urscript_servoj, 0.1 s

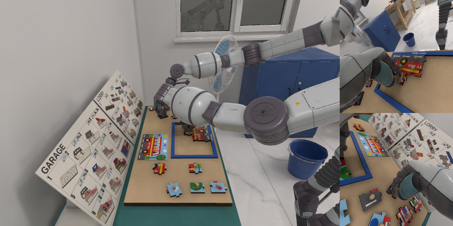R joints 69 39 -60 60 88 -49 -39, 863 -293 849, 3 3 -100, 71 71 4, 0, tips 21 47 153, 34 68 154, 9 67 154. L joints 73 3 -64 49 91 -87 -93, 705 -141 848, -2 -2 -100, 66 75 -3, 4, tips 21 -44 154, 34 -67 155, 9 -70 154. Torso joints 538. Base. Camera 648 749 1451, 14 -86 -50, -99 -15 -3
servoj([1.2028, 0.6724, -1.0462, 1.0445, 1.5328, -0.8614, -0.6889]) # right
rq_move(255) # right
set_thumb([0.021, 0.047, 0.153]) # right
set_index([0.034, 0.068, 0.154]) # right
set_middle([0.009, 0.067, 0.154]) # right
servoj([1.2740, 0.0462, -1.1242, 0.8573, 1.5805, -1.5191, -1.6179]) # left
rq_move(247) # left
set_thumb([0.021, -0.044, 0.154]) # left
set_index([0.034, -0.067, 0.155]) # left
set_middle([0.009, -0.070, 0.154]) # left
set_torso([0.538])
set_base([0.000, 0.000, 0.0000])

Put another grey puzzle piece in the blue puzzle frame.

set_thumb([0.022, 0.050, 0.152]) # right
set_index([0.033, 0.065, 0.153]) # right
set_middle([0.009, 0.065, 0.153]) # right
servoj([1.2744, 0.0472, -1.1235, 0.8601, 1.5809, -1.5197, -1.6162]) # left
rq_move(238) # left
set_thumb([0.021, -0.042, 0.153]) # left
set_index([0.034, -0.071, 0.155]) # left
set_middle([0.009, -0.073, 0.154]) # left
set_base([0.000, 0.000, 0.0001])
